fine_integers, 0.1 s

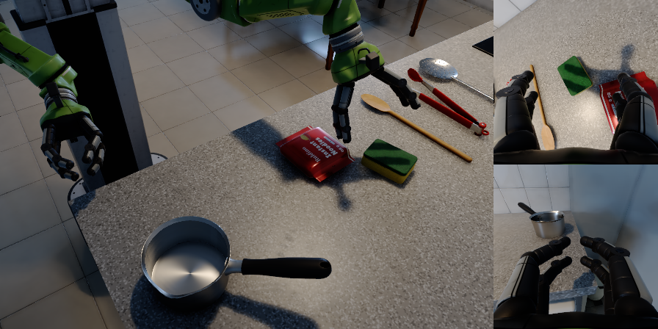R 542 -162 85, 98 -13 -18, -13 -99 2, 13, tips 18 -15 146, 18 14 147, -18 15 147, -18 -14 147. L 763 360 113, 57 14 -81, -25 -91 -33, 126, tips 18 72 147, 18 -72 147, -18 -72 147, -18 72 147. Camera 1124 -189 601, -58 39 -72, 56 83 1
54173,-16155,8537,23342,-1361,19523,1315,1842,-1466,14633,1842,1449,14679,-1842,1492,14676,-1842,-1445,14713,76271,35977,11308,-27210,5023,-8248,12610,1845,7183,14708,1842,-7209,14665,-1842,-7216,14656,-1842,7203,14684

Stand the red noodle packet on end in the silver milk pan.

54167,-16145,8541,23342,-1359,19523,1309,1842,-1473,14633,1842,1418,14692,-1842,1522,14686,-1842,-1436,14716,74955,34927,11920,-25386,9173,-7739,12610,1844,7239,14714,1842,-7212,14678,-1842,-7218,14669,-1842,7205,14697
